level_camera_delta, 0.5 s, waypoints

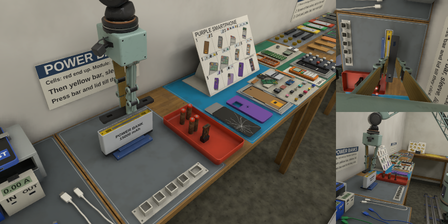R -115 451 622, -1 100 1, -64 -2 77, 27. Camera 597, 2 61 79, 100 -3 0

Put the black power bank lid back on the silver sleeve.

R498505470498496499473
